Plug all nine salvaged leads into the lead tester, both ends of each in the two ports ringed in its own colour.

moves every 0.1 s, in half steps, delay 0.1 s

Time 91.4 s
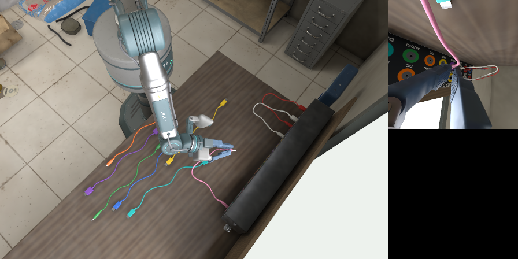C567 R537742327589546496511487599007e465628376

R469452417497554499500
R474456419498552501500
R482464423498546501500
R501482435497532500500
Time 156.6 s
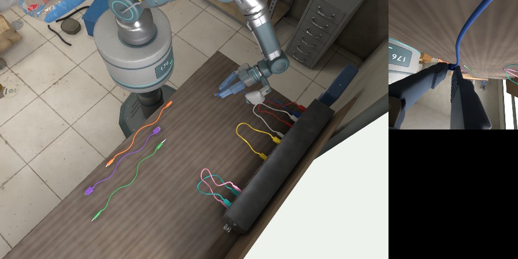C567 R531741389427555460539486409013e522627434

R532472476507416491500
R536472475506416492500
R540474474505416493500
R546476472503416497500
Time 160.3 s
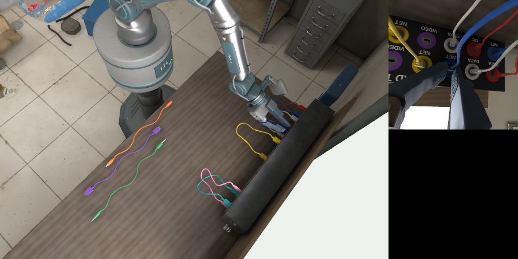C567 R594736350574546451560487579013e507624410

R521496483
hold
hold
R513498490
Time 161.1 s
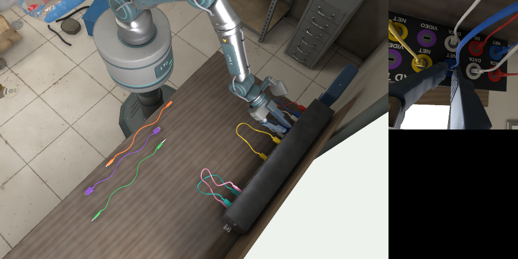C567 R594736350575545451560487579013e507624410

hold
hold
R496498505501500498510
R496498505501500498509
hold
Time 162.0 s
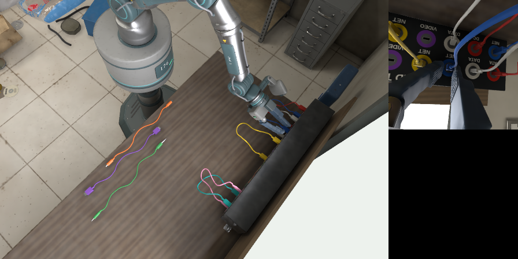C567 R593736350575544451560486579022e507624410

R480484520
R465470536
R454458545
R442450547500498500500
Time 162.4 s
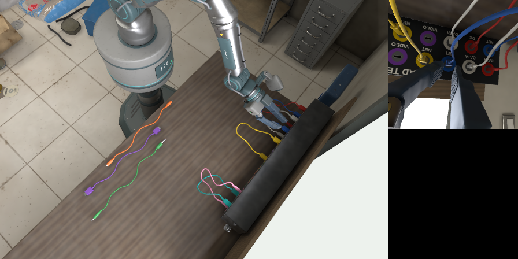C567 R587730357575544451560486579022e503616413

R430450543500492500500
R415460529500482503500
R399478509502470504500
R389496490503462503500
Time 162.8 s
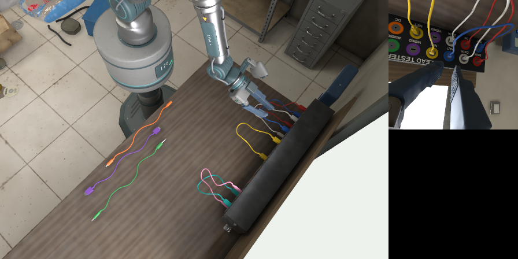C567 R570722363580545461550486586022e490605413

R384510480503456503500
R383516474504452505500
R381518475502452506500
R380518474501452506500
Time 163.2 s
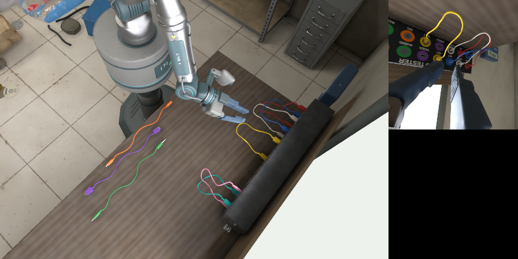C567 R545725358587548490519485597022e471606398

R380516476501452506500
R379518475500452506500
R377518476500452506500
R376518475501452506500
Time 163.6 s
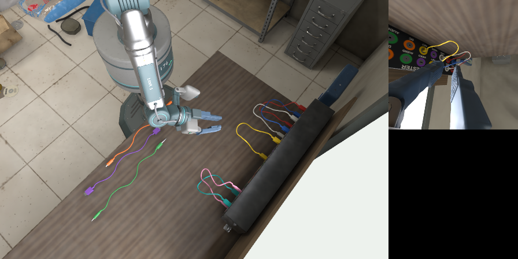C567 R520729353584551520485485598022e456613385

R375518474501452506500
R376518474498452506500
R376518475497452508500
R376518476497452508500
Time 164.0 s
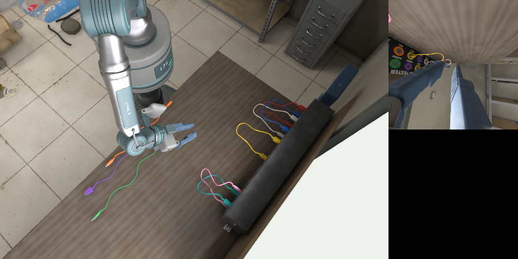C567 R497732348572553544457485589022e447620378

R379516473498452506500
R386516474498456506500
R399514479497462505500
R424512484498470503500
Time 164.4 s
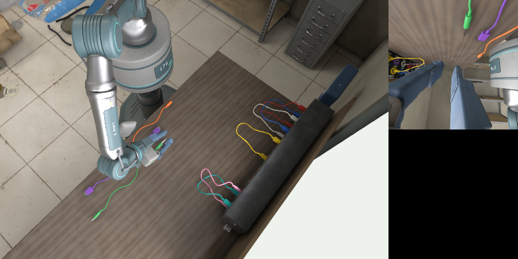C567 R470736341550556565429484569022e439634369

R449514490499480502500
R471512496499488502500
R487504500
hold
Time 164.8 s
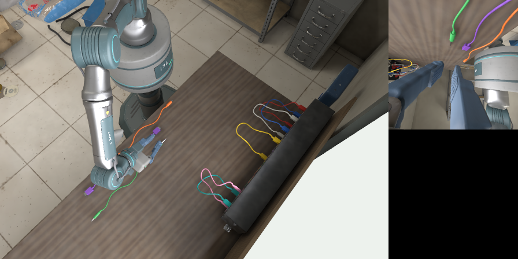C567 R463738340543557570423483561022e437638366

hold
R501516506501500498500
R504538508504500495500
R505558509508502493500
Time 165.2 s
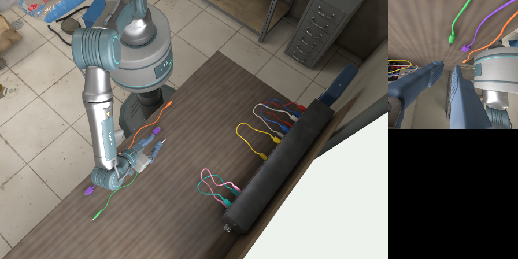C567 R463741340543556570422484561022e437640366

R507566511508502493500
R506564512507502495500
R503554510504502495500
R501540506
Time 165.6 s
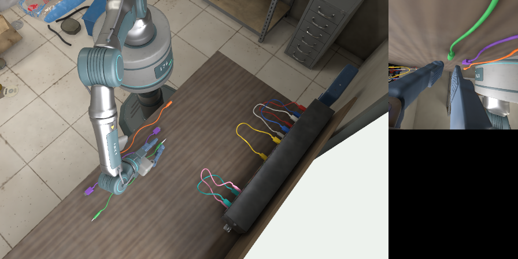C567 R465756342547550573422484561022e436655360

R500528503
R500514503
hold
R499502504500500500487
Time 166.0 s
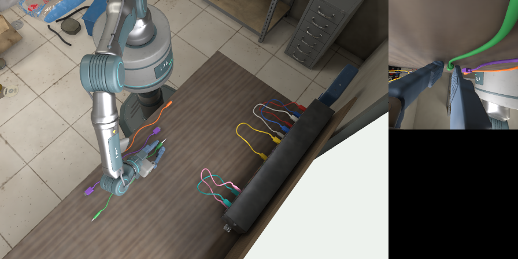C567 R465760342548549573422485561022e436658360

hold
R499502504500500503500
hold
hold
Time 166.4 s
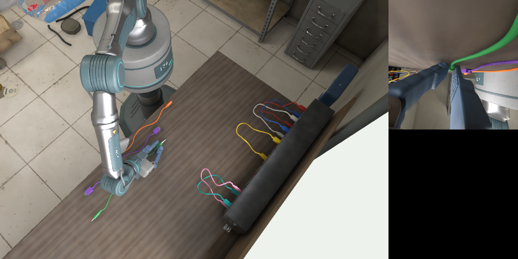C567 R465760342547550573422484561012e436658360

hold
R499498504500500500497
R499498504500500500504
hold
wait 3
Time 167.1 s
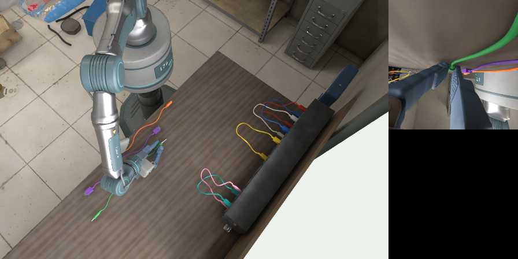C567 R465760342547550573422484561011e436658360

R502478504500502500500
R508458503500510500500
R527452497498530499500
R546460493498552499500
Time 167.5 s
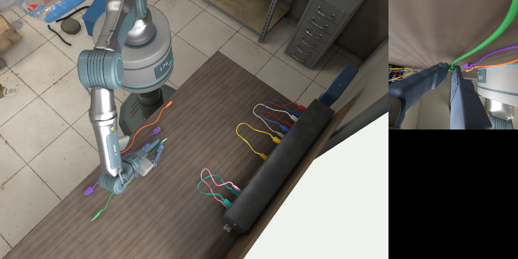C567 R468754342554550567429484569011e435651362

R560472490499566497500
R566482487499574497500
R569486483499576497500
R571486480498576500500
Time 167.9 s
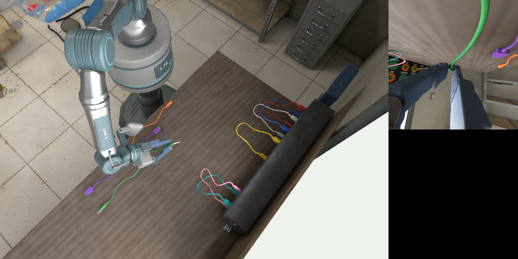C567 R482750338581549531472485595011e433637368

R575486481498576500500
R579484483498576498500
R582484483498570498500
R585484483498562501500
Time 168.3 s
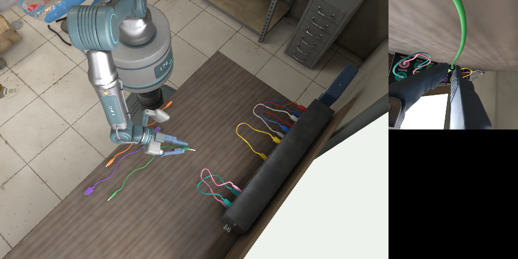C567 R499747334586549484525487596011e442625374

R586484484498552501500
R588484487497544499500
R583488485497536500500
R576492479497528500500
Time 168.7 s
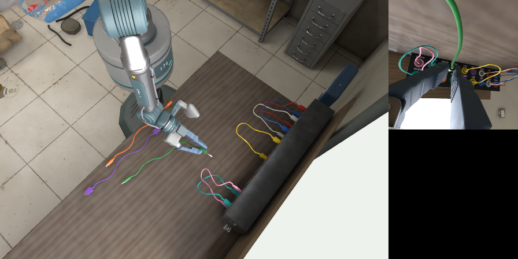C567 R517745330575549457556488582011e462620380

R566498472497516500500
R556506467500508500500
R551510462
R548510462
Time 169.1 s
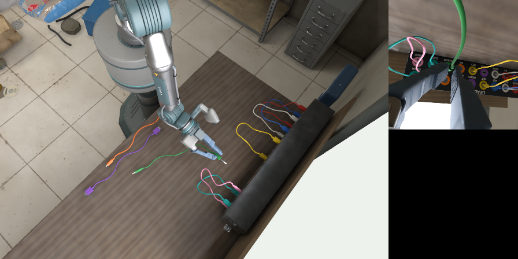C567 R530746323571550450562488577011e472624382

R548512461
R546512463
R546512463
R542508465
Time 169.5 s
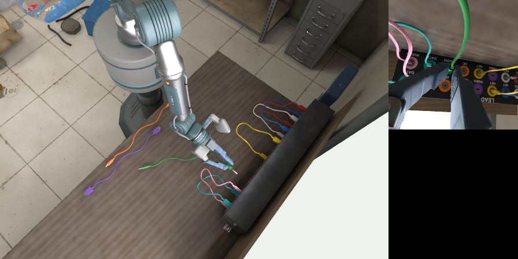C567 R540750314571549450562488578011e478630380

R536504473
R524500481
R512498492
R504496498
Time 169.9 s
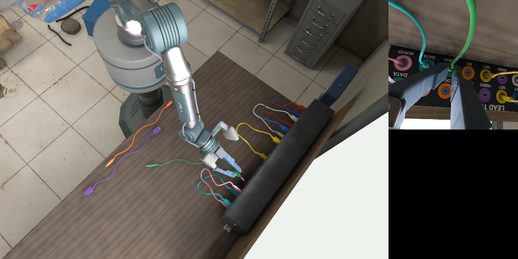C567 R546751309571550450562488577011e480633379

hold
hold
R503496503500498500500
R508496499500496500500
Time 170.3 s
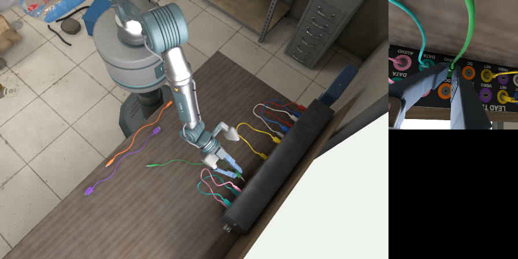C567 R546751309572549451562488578011e481634379

R508496496502496501500
R508496497
R510496495
R510496495
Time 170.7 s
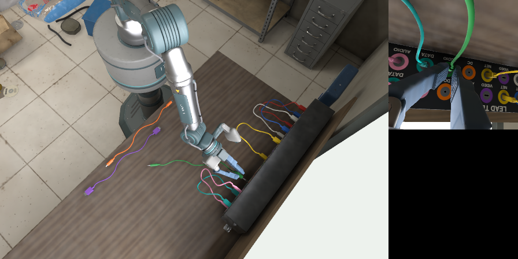C567 R548751307572550452561488579011e481634379

R507496498
hold
hold
R506496500498498499490
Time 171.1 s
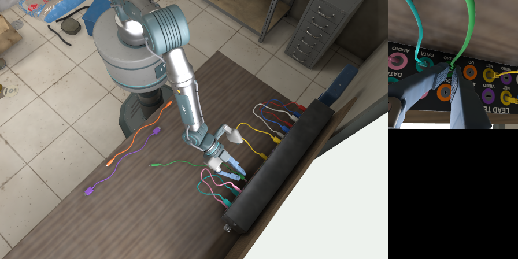C567 R549751306572550452561488578011e481634379

R510496495
R512496492
R512496492
R512496492498500499500
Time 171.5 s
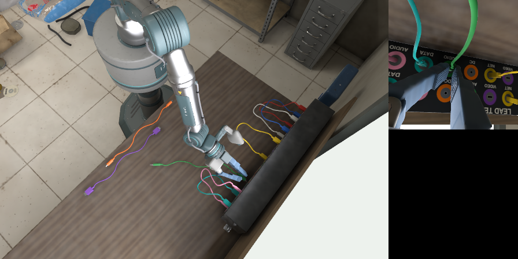C567 R551751305572550452560488579010e482636378

R516496490
R518494489495500496500
R517494486492500493500
R517494486492498491500
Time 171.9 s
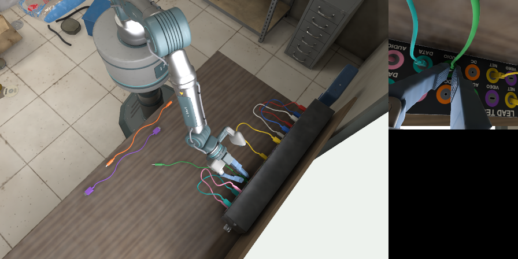C567 R552751304572549451561488579010e483637378

R519494487492498491500
R520494486
R525494482
hold
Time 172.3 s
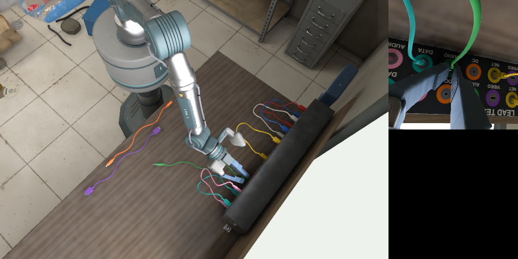C567 R553751303574546451560488579010e483639377

R523494483
R518494489
R510494495
R503494500
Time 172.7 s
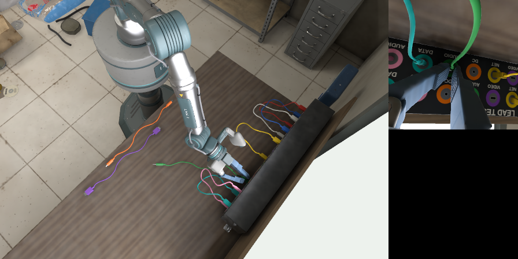C567 R553751303574545450560488579010e483639377

R500494503
hold
hold
R502496504505498504500
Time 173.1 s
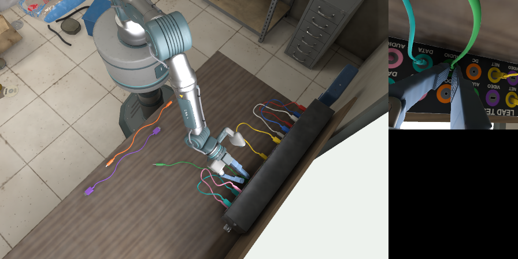C567 R553751303574544450560489579010e483639377

R502498504508500509511
R500498503506500508500
hold
hold
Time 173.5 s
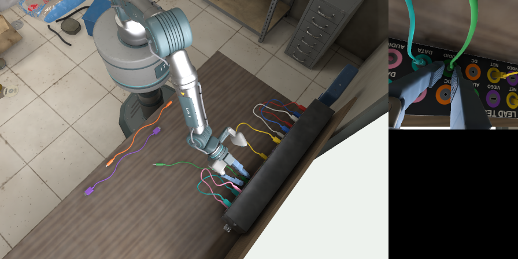C567 R553751303572550452561488579021e483637378

R497498503499500502500
R499502507489506506500
R501510508481512512500
R499514507485510510500
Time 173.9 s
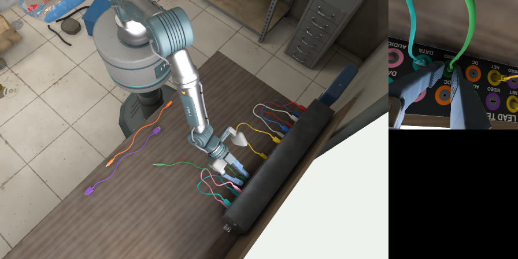C567 R553752304568550446564497577021e486637380

R499514501
R496508498
hold
hold
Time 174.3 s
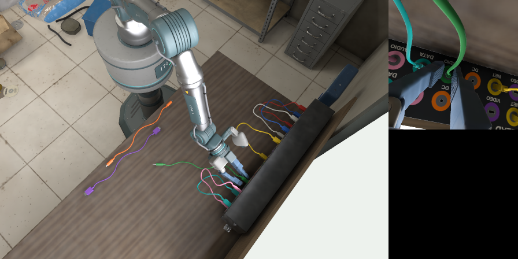C567 R553755303566549443566500576021e487639379

R500494503500500500479
hold
hold
hold
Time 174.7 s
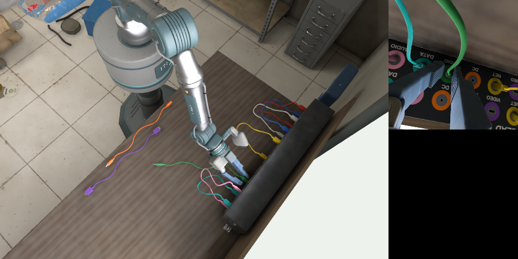C567 R553754303566549443565500576013e487638379

hold
hold
hold
R501496502500502503500
R504496499502502506500
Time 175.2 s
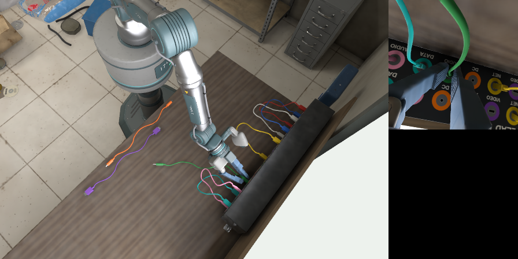C567 R553754303566550444565500576012e487638380

R509496495504502505500
R515496490
R521496485
R526496481
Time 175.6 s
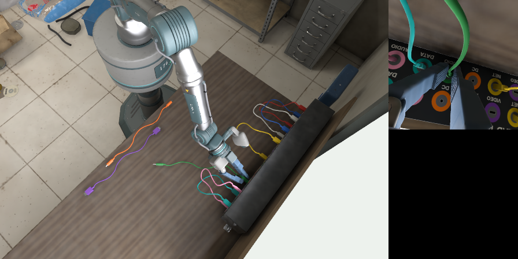C567 R553754303564553444566500575012e487638380

R529496478
R530496477
R531496475497500497500
R530496476
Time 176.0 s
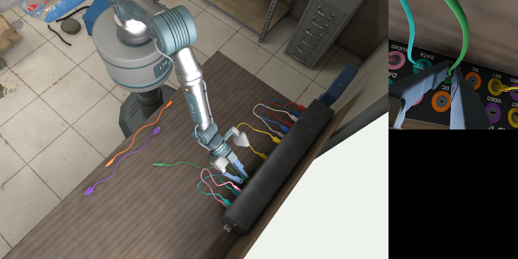C567 R553755303564553444566500575012e487639380

R521494484
R510494494
R504494499496500498500
R501494502
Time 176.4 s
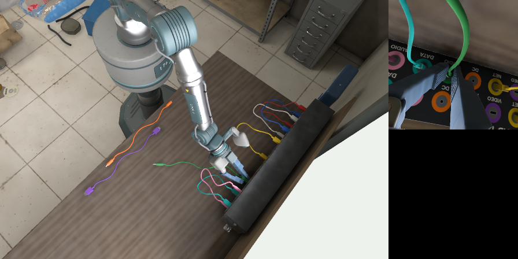C567 R553755303564553444566500575012e487638380

R500494503
hold
hold
R500494503499500498510
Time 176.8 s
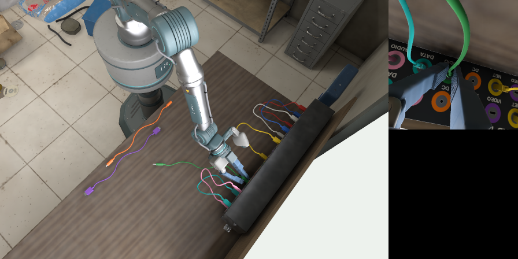C567 R553755303564552444566500575012e487638380

R500494503499500498508
hold
hold
R492496509
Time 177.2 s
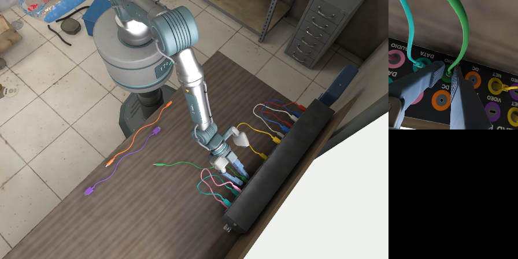C567 R553754303565552444566500575020e487637380

R480488523
R465480536
R453476546
R443478554
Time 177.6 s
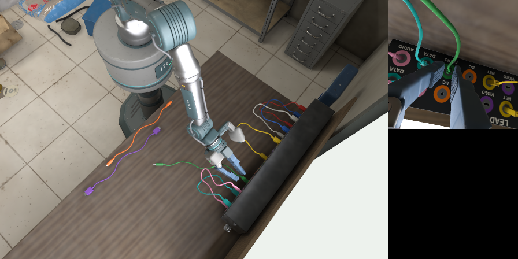C567 R548752309565552444566500575020e485634381

R436476558
R432476559500500500496
R432476562
R428478554500508500500
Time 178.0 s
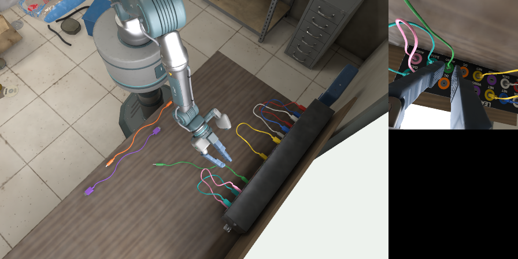C567 R532746322564551443566500575016e477622385

R420478542502524499500
R415480520503546497500
R415484493503572497500
R414488477504588495500
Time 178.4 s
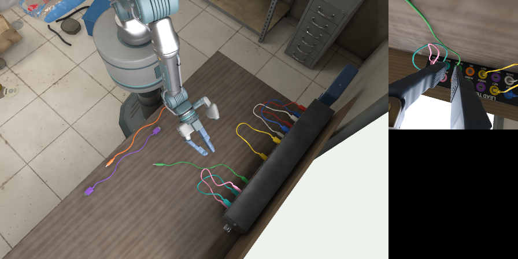C567 R514743326544552427586498550016e477616390

R411490475503592495500
R407490477502594494500
R408488479501596494500
R410488482502596494500
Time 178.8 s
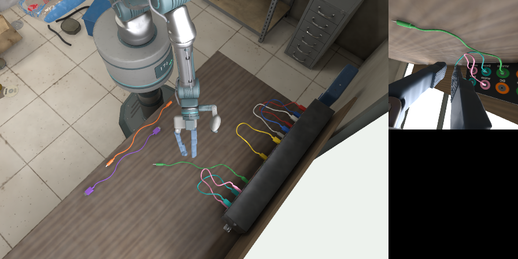C567 R495741320491552415599493485016e486615397

R409490486500596494500
R408490489499598494500
R410490490498598494500
R419492492497594495500
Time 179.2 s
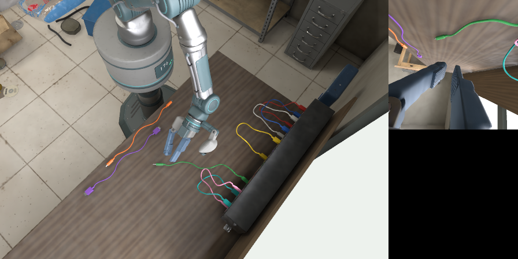C567 R476739317440554440565489425016e488620393

R430494496498582496500
R443494498497566497500
R459498500496546497500
R476502500498528500500
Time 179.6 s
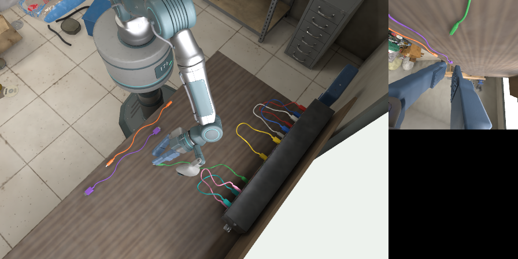C567 R463738316420555475520486403016e484629384

R490500500498514502500
hold
hold
R502516506500504504500
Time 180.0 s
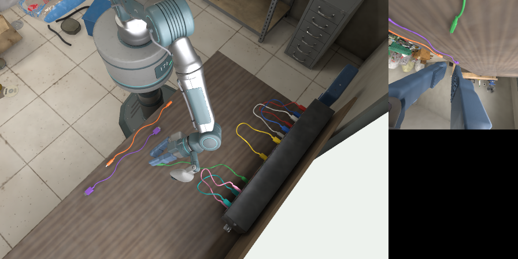C567 R462739316418554480514486402016e484631382

R507536510499512508500
R513556513499518510500
R514564514499520512500
R510562512500516510500
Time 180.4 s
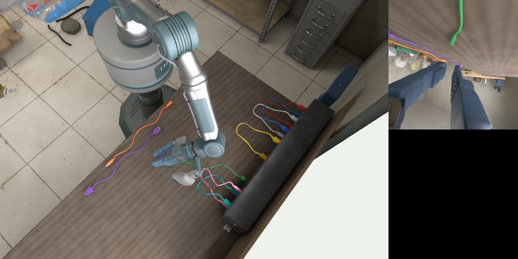C567 R464750318413548490504486401016e489646377

R504552509499510506500
R501538506
R499528504
R499514502
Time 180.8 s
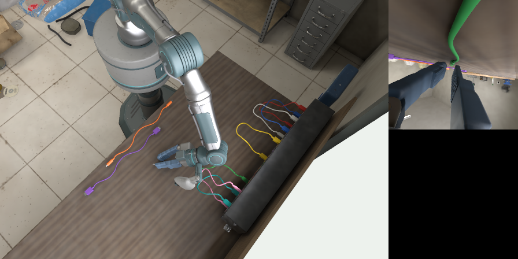C567 R465759319411545494499486401016e491656374

R499504502
hold
hold
R501500502498500501491
hold
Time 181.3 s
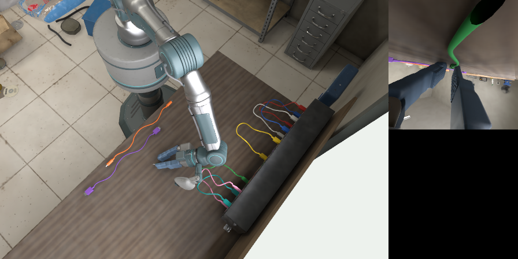C567 R465760319411546494500486401016e491657374

hold
hold
hold
R499500502
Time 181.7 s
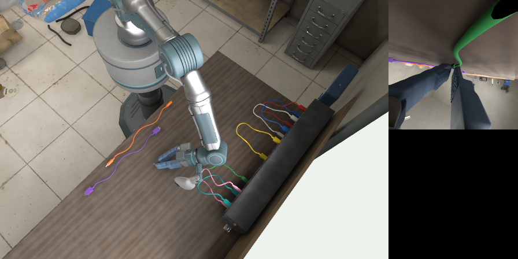C567 R465760319411546494500486401007e491657374

R499500502500500500497
hold
hold
hold
